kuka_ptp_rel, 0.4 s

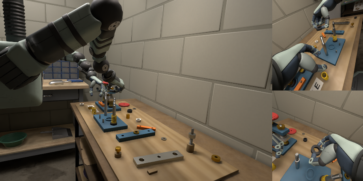R joints 129 23 62 126 43 23 25, 462 19 172, 4 53 -85, 100 -8 0, 17, tips 14 18 91, 14 58 92, 5 36 58, -9 35 51. L joints 120 70 61 130 37 -9 -48, 396 139 134, -25 -39 -88, -84 54 0, 39, tips 13 -14 105, 20 -65 106, 6 -65 106, -9 -34 56. Torso joints 736. Base. Camera 146 -787 353, 47 86 -19, 88 -47 6

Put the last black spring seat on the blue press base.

R: PTP_REL {A1 0.97, A2 -6.67, A3 3.03, A4 0.25, A5 1.05, A6 -0.14, A7 4.98}
R: GRIP(14.6)
L: PTP_REL {A1 -7.07, A2 1.28, A3 -5.86, A4 -5.32, A5 -6.19, A6 -2.33, A7 -14.19}
L: GRIP(38.2)
